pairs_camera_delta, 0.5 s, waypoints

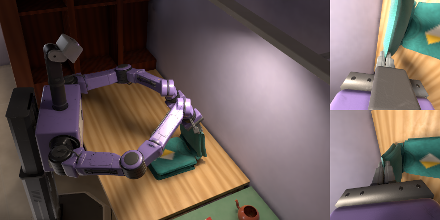R 162 95 1583, 41 51 76, -79 62 1, 7. L 93 6 1678, 41 51 76, -79 62 0, 7. Base. Camera 2119, 8 -76 -64

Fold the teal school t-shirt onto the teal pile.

R: position x=-29 y=+16 z=-6 rotation rx=-1.1 ry=-1.5 rz=+1.2 grip=-2 | L: position x=-30 y=+15 z=-6 rotation rx=+0.0 ry=-0.1 rz=-0.1 grip=-1 | base forward=+0 left=+0 turn_left=+0.0
